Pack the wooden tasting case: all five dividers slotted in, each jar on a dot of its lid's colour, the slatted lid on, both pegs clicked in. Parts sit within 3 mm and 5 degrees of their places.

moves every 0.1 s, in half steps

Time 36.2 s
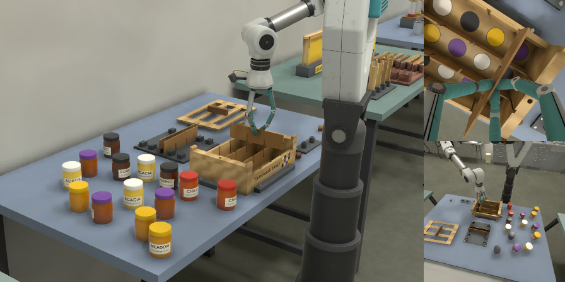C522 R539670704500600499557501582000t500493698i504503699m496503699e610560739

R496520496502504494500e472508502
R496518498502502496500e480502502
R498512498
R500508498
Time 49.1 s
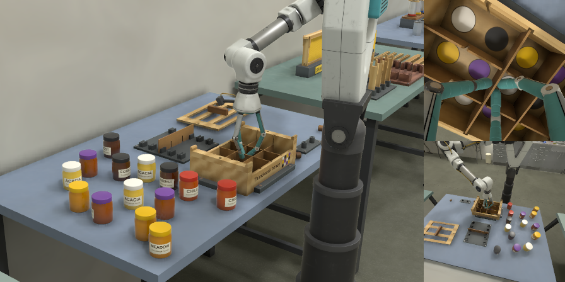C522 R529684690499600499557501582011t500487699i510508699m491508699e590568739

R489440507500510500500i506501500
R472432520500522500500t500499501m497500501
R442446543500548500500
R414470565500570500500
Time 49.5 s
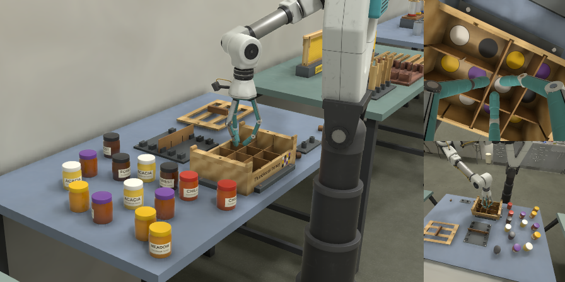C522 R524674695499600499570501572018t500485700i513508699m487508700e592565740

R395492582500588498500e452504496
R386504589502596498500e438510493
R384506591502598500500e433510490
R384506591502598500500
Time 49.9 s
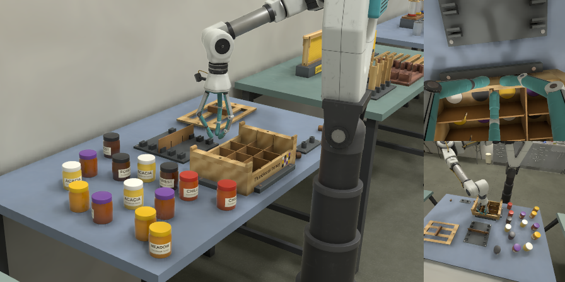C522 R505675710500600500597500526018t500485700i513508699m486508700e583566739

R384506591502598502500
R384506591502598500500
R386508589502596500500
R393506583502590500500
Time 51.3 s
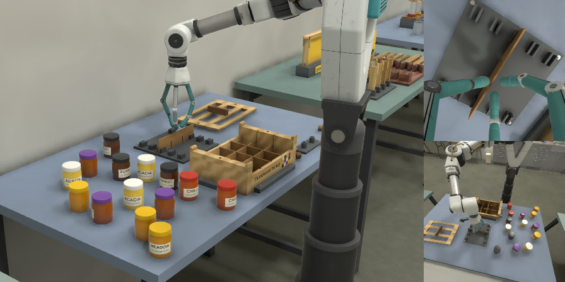C522 R475678734500600500582500443019t500484700i514508699m486508700e559573731

R502534500i502501500m498501500
R500538498
R500536498
R502526496
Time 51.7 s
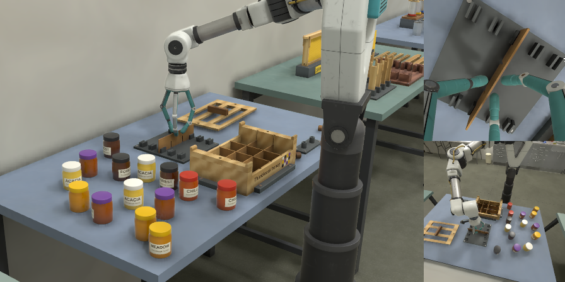C522 R475684734500600500582500443023t500482700i516509699m484509700e558576729

R502514498
hold
hold
R500498496
hold
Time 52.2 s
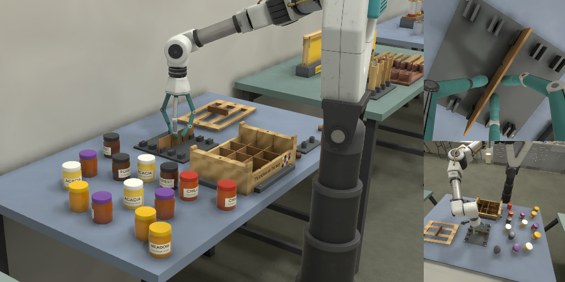C522 R475686734500600500582500443023t500482700i516509699m484509700e557577729

hold
Rt500506500i496497500m505497500
hold
Rt500506500i496498500m505497500
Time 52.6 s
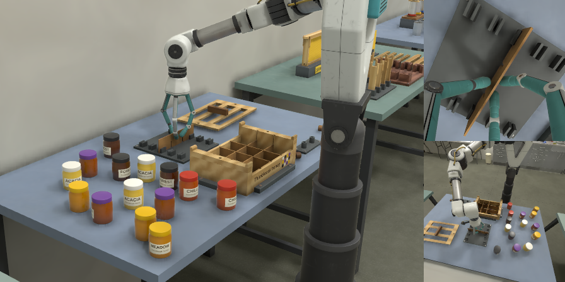C522 R475686734500600500582500443013t500488700i512507699m489507700e557577729

Rt500506500i496498500m505497500
Rt500506500i496498500m505497500
Rt500506500i496498500m505497500
Rt500501499i496497500m506496499
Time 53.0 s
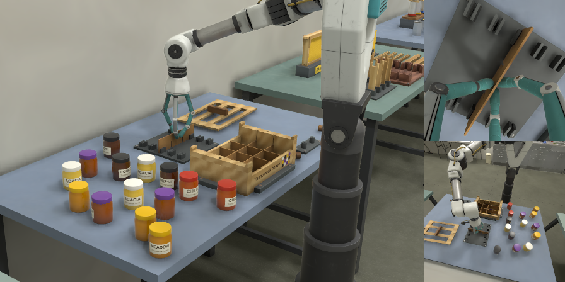C522 R475686734500600500582500443005t500492701i509506700m493505701e557577729

Rt500505498i496497498m506496497
Rt500514494i487491493m514490492
Rt500523491i479487489m522486488
R502488498t500524490i477485488m524483487
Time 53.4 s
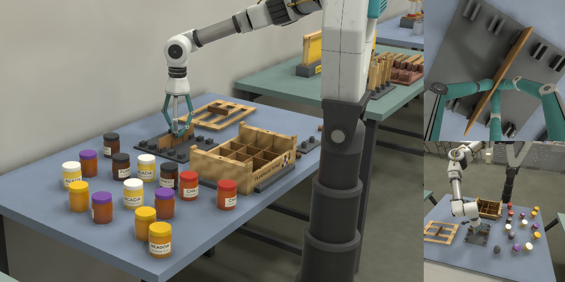C522 R475686734500600500582500443000t500494699i505505698m497505699e557577729

R502472498t500523490m523483487
R502448496500498500500i478484488m522482487
R505426492500496500500
R514416479500486500500
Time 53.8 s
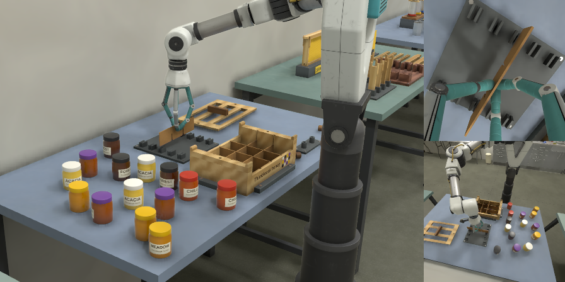C522 R475678734500600500583500444000t500494699i505504698m497504699e559574730

R529418462500472500500
R551436438500452498500e548460526
R572460412500430498500i479483488m521481487
R587480391500416498500
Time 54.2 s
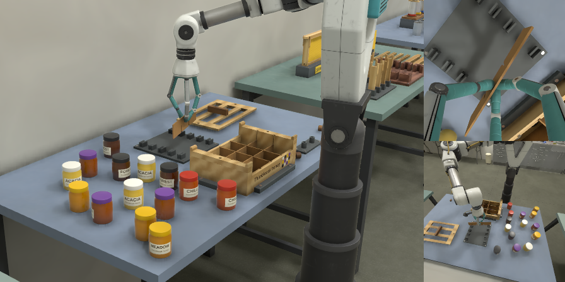C522 R483669724500600501595500469000t500494699i505504698m497504699e566567735

R596490382500408500500
R598496380500406500500
R598496380498404498500i479483488m521480487
R597498378498404498500
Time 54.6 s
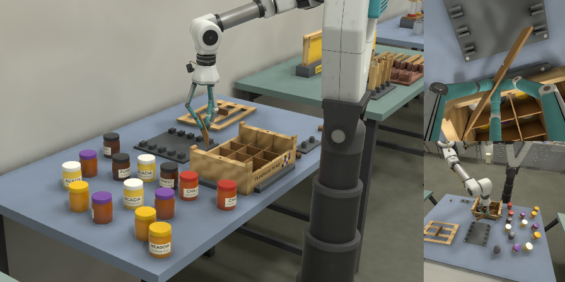C522 R499668704499600501597500522000t500494699i505504698m497504699e576565738

R596496380498404498500e530494506
R596498380498406498500e522494506
R594496385498410500500i480482488m520479487e514498501
R580502402498424498500e506502501
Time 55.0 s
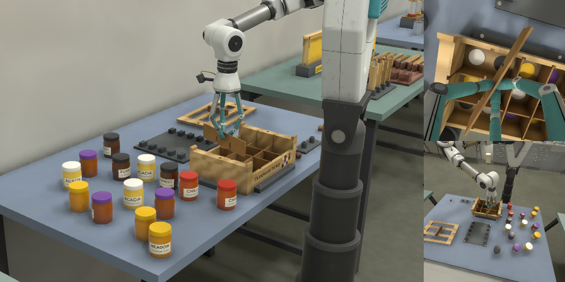C522 R515668685499600500572500569000t500494699i505504698m497504699e579565738

R556510428498446498500
R534514457500468498500
R516512479500484500500
hold
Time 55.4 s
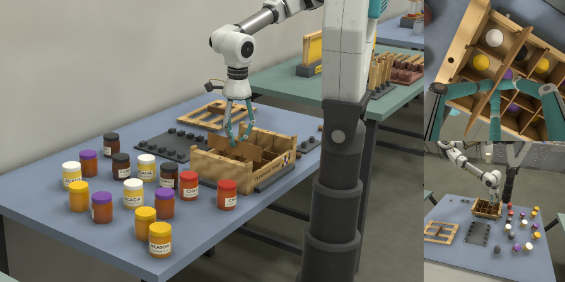C522 R521670678500600500558500582000t500494699i505504698m497504699e578566738

Ri481482489m519479488
hold
hold
R500506496500502502500
R502514494500502504500
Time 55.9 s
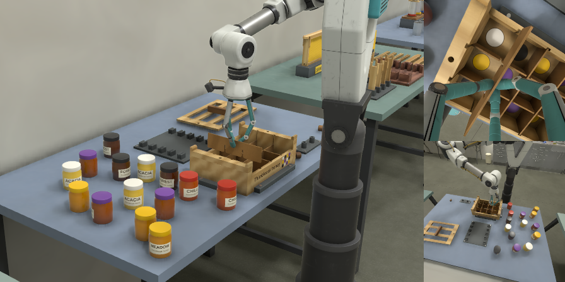C522 R521671678500600500557500582000t500493699i505503698m497503699e578566738

R503520492500502504500
R502518494500502504500i482483489m518479488
R502514494
R502510496
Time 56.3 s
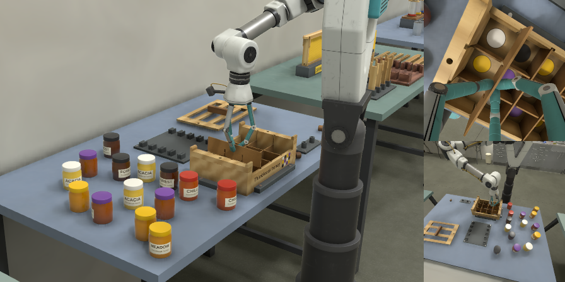C522 R521674678498600499558502581000t500493699i505503698m496503699e579567738

R502508496500500498500
R500510498498500496500
R498514500m517478489
R498522500498500498500
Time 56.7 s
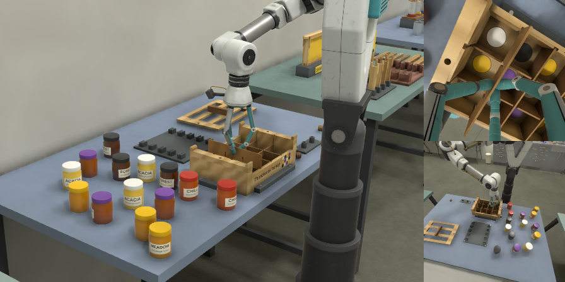C522 R521676678499600499558501581000t500493699i505503698m496503699e578568738

R498530498498500498500
R500538498i483483490
R500544498
R500544498
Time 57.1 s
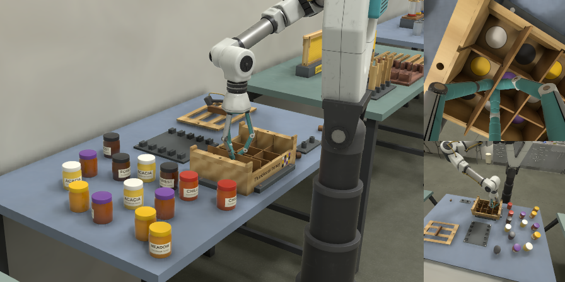C522 R521682678500600498558501581000t500493699i505503698m496503699e576571737

R500538498
R502530496t500524489m516478488
hold
hold
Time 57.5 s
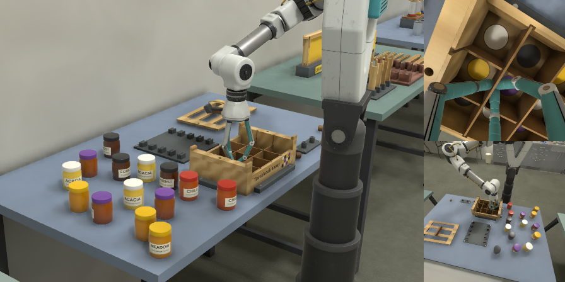C522 R521687678500600498558502581000t500493699i505503698m497503698e575573736

hold
Rt500519492i488487493m512483492
Rt500506498i496495498m504494498
R500500498t500499500i501500500m499500500
R500498498t500499500i501501500m499501500
Rt500498500i502501500m498501500
R502494498t500498500
R502478496t500495500i505502500m493503500
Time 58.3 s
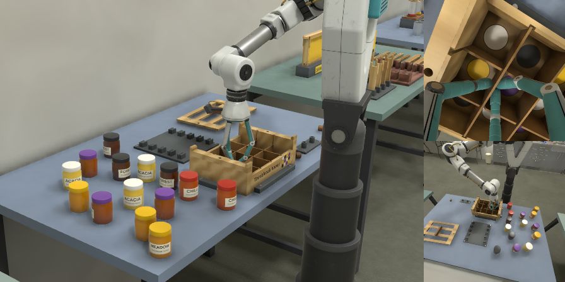C522 R521687678500600498558502581005t500490699i507505698m494505699e576574736

R502460496t500489500i512506501m487506500
R498436496t500485500i515508501m484508500
R492422497t500483500i517509501m484509501e513462511
R476414496500504500500t500484500i515509500m486508500
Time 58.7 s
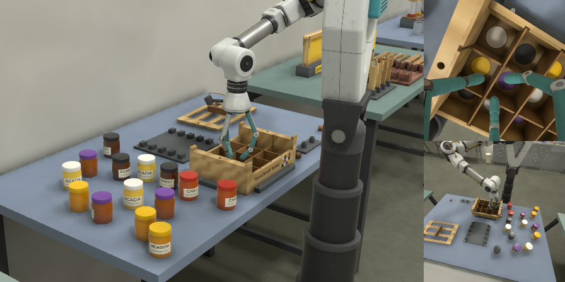C522 R521679678500600498558502581040t500473699i523513699m478513699e577570737

R452422494500508500500t500490500i509505500m490505500
R415442489502516500500
R379466486502522498500
R353482484502526500500
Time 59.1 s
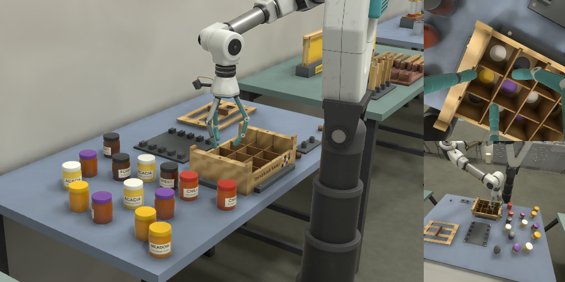C522 R509668677500600498564501577060t500463699i532518699m468518699e569567736

R343492483500528500500e385510454
R343496485502528500500
R343496485502530500500
R341498483502530500500
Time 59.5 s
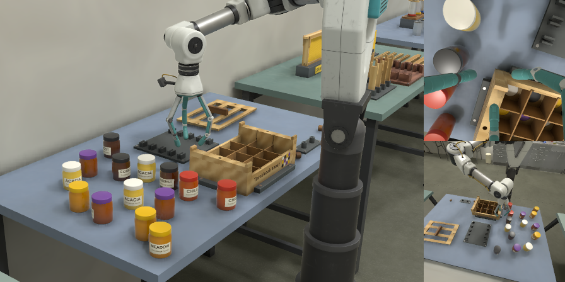C522 R483668675501600499576500565060t500463699i532518699m468518699e550569727

R341496483502528502500
R343498483502528502500
R343498485502528502500
R349504485502528502500
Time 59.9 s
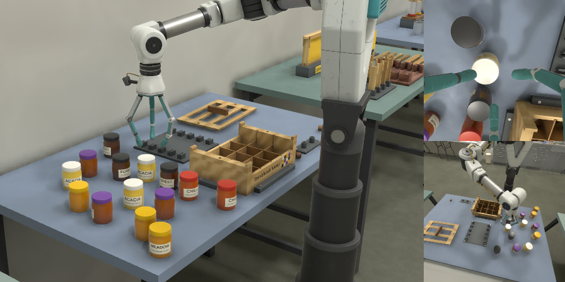C522 R456668672501600499585499552060t500463699i532518699m468518699e531571713

R363514486502526502500
R403526488502518502500
R444536493502510502500
R480530498
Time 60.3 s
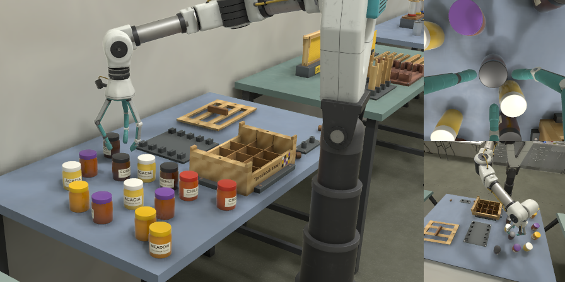C522 R438671670502600500591499542060t500463699i532518699m468518699e519575697

hold
hold
hold
hold
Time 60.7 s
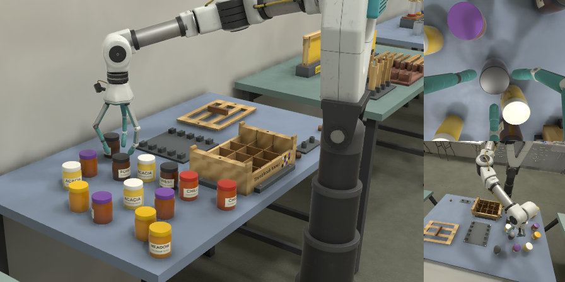C522 R437674671501600500591500541060t500463699i532518699m468518699e519576696

R500508498
R500518498
R500530498
R500536496
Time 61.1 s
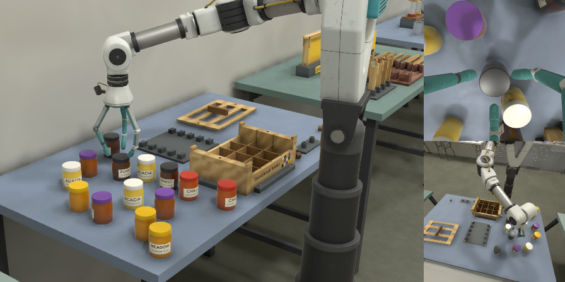C522 R437676671501600500591500542060t500463699i532518699m468518699e518577695

R502534498
R502526496
hold
hold
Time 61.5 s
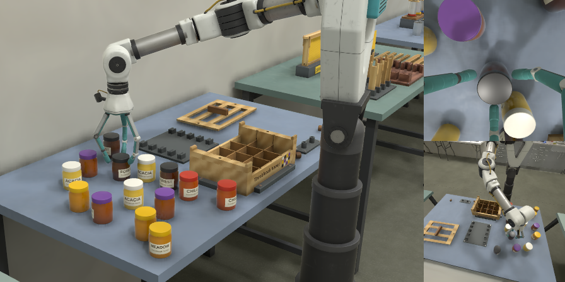C522 R437681671501600500591499541060t500463699i532518699m468518699e518580693

hold
R502498498
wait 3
Rt500502500i498499500m502499500
Rt500505500i496498500m504498500
hold
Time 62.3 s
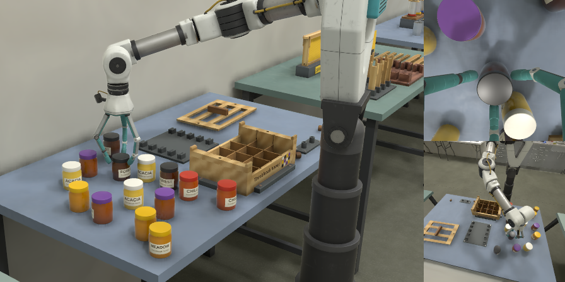C522 R437682671500600500591500541054t500467699i529517699m470517699e518580693

Rt500505500i496498500m504498500
Rt500505500i496498500m504498500
Ri496498500m504498500
Rt500502499
Rt500506498i491495498m509495498
Rt500511497i485491496m515492496
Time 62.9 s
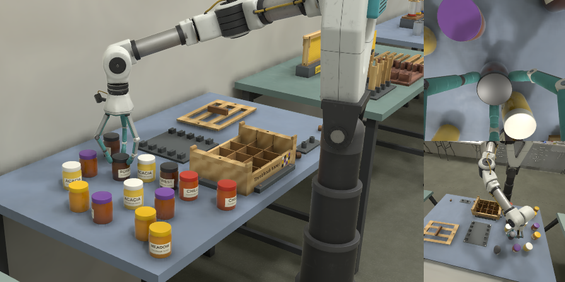C522 R437682671500600500591500541048t500470699i527515700m473515699e518580694

Rt500512497i484491495m516491495
R502494498
R502480498
R502458498
R500432496
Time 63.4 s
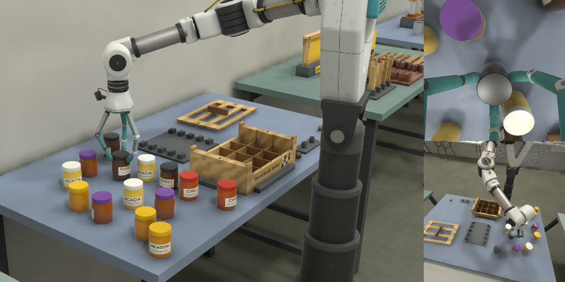C522 R437678671500600500591500542047t500471699i526515699m473515699e519579694

R502412498
R508400501
R520402504500498500500
R549414514500494500500
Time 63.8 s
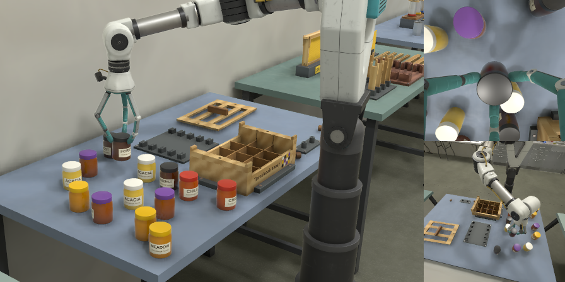C522 R438664672500600500591500542047t500471699i526515699m473515699e520572700

R584432527500488500500
R619456542500484500500
R642476550500480500500
R656488553500478498500
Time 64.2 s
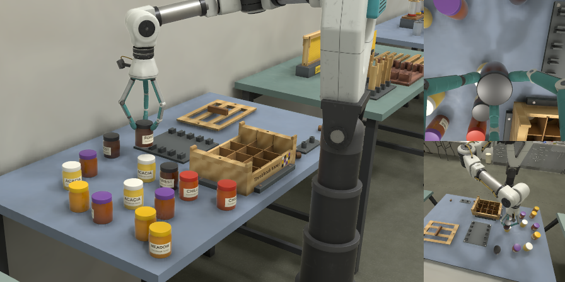C522 R457657679499600500587501550047t500471699i526515699m473515699e533566716

R658492553500476498500e625480593
R660494554500476498500
R658494553500476498500
R658494553500478498500
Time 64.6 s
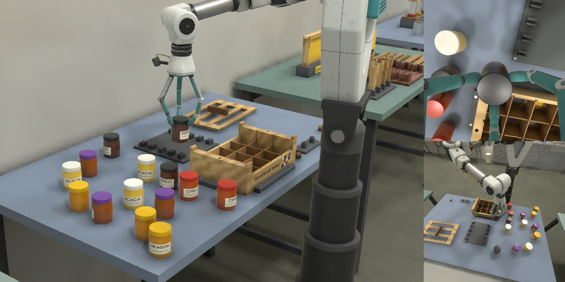C522 R483656688499600501579501561047t500471699i526515699m473515699e555563731

R658494553500478498500
R660494554500478498500
R660494554500476498500
R658492553500476498500
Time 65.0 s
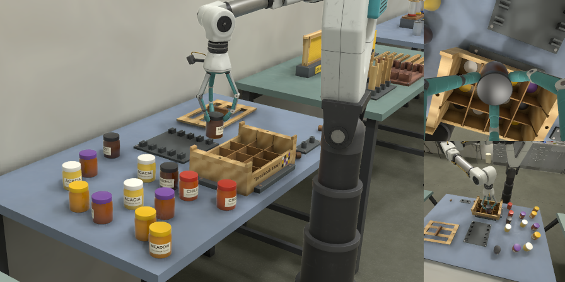C522 R509656698499600501570500571047t500471699i526515699m473515699e581560739

R658494551500478498500
R654494551500478498500
R646494548500480498500
R619494538500482498500
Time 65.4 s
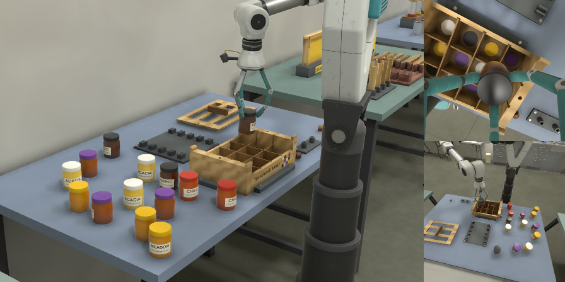C522 R534656707499600500561500579047t500471699i526515699m473515699e609557740

R586494527500488498500
R547496512
R520496506
R504496498500498498500
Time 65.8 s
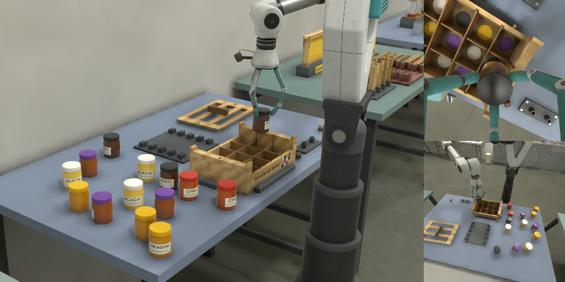C522 R542656710500600500558500582047t500471699i526515699m473515699e621554737

hold
hold
hold
R502506496t500511498i486490496m515491496
R502518494
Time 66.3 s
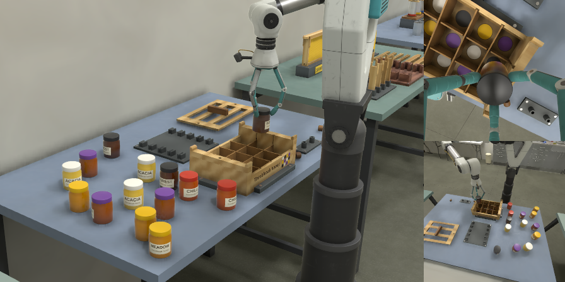C522 R542656710500600500557500582047t500471699i526515699m474515699e621554738

R502544494
R500568496
R500586496
R500592496
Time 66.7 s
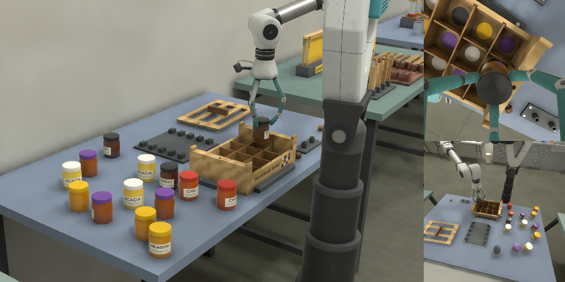C522 R542666709501600500557499582047t500470699i526514699m474515699e617557738

R502582496
R502564498i485492496m514491496e476512504
R502540496
R500522498
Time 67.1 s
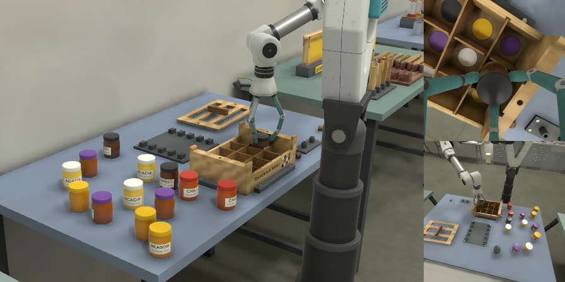C522 R543678709501600500557499582047t500471699i526515699m473515699e612560739

R500510496
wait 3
R502498496t500508498i489493497m511493497
R502496496t500503499i496498499m504498499
Rt500499500i501500500m499500500
